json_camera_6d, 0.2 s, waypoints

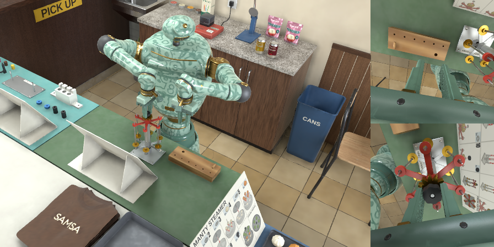R -183 -49 1760, -7 76 64, -52 52 -68, 29. L -7 -6 1682, -5 78 63, -84 -37 39, 28. Base. Camera 1356, 6 -77 -63
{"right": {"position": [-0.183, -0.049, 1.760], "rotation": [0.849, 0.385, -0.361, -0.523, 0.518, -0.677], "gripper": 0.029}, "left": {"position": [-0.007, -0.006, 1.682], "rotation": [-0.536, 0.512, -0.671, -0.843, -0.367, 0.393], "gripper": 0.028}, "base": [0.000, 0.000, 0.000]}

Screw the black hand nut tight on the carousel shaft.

{"right": {"position": [-0.183, -0.049, 1.760], "rotation": [0.850, 0.384, -0.360, -0.522, 0.520, -0.677], "gripper": 0.046}, "left": {"position": [-0.007, -0.006, 1.682], "rotation": [-0.536, 0.512, -0.671, -0.843, -0.367, 0.393], "gripper": 0.028}, "base": [0.000, 0.000, 0.000]}
